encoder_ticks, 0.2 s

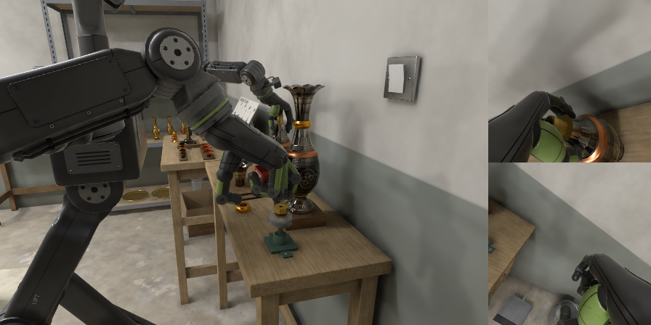R joints 98 116 -77 141 -97 75 -145, 284 -411 241, 0 0 -100, 99 -16 0, 26, tips 17 18 106, 16 76 108, 6 44 74, -10 40 66, -21 39 59. L joints 104 45 -100 105 63 -81 82, 543 210 218, 0 0 -100, -94 -33 0, 41, tips 16 -19 124, 24 -74 125, 6 -75 125, -10 -40 61, -21 -40 55. Torso joints 448. Base. Camera 178 -793 429, 22 93 -30, 97 -23 -2
3166,3372,1171,3648,941,2899,400,26,17,18,106,16,76,108,6,44,74,-10,40,66,-21,39,59,3234,2563,913,3244,2767,1122,2978,41,16,-19,124,24,-74,125,6,-75,125,-10,-40,61,-21,-40,55,448,0,0,2048

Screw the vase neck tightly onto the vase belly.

3165,3371,1171,3647,941,2899,400,26,16,18,106,16,76,108,6,44,74,-10,40,66,-21,39,59,3206,2638,936,3247,2826,1291,2673,27,16,-39,119,23,-63,123,6,-65,122,-10,-40,59,-21,-40,53,447,0,0,2048
